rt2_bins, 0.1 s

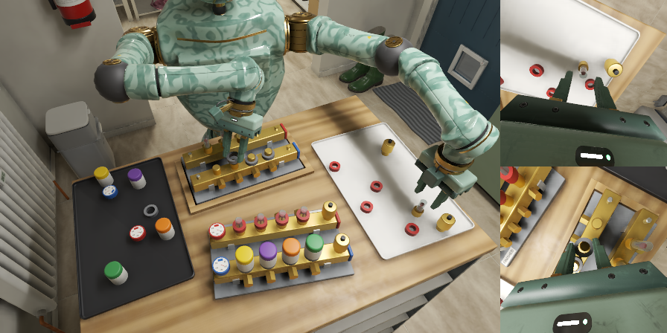R 473 -1 107, 33 -23 -92, -56 -83 0, 33. L 645 452 84, 0 0 -100, 93 36 0, 41. Base. Camera 1056 15 767, -63 3 -78, 10 99 -4

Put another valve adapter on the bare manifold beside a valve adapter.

0 128 128 127 128 128 128 202 128 128 128 128 128 128 161 128 128 128
